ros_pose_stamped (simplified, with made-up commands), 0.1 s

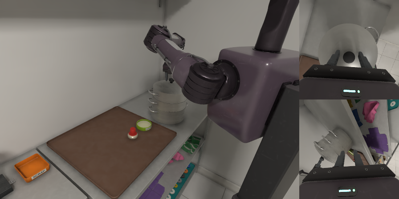R 359 -282 151, 62 58 -53, -71 12 -70, 28. L 625 -63 277, 22 -25 -94, -74 -67 1, 60. Base. Camera -277 583 676, 78 -42 -45, -45 -89 6
right_pose: {position: {x: 0.3591, y: -0.2817, z: 0.1506}, orientation: {x: -0.661, y: 0.572, z: -0.051, w: 0.483}}
right_gripper: {position: 0.0276}
left_pose: {position: {x: 0.6250, y: -0.0635, z: 0.2771}, orientation: {x: 0.901, y: -0.399, z: 0.155, w: 0.072}}
left_gripper: {position: 0.0598}
base: {forward: 0.0000, left: 0.0000, turn_left: 0.000}

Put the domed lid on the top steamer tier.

right_pose: {position: {x: 0.3590, y: -0.2816, z: 0.1506}, orientation: {x: -0.660, y: 0.573, z: -0.050, w: 0.483}}
left_pose: {position: {x: 0.6257, y: -0.0629, z: 0.2872}, orientation: {x: 0.901, y: -0.399, z: 0.155, w: 0.072}}
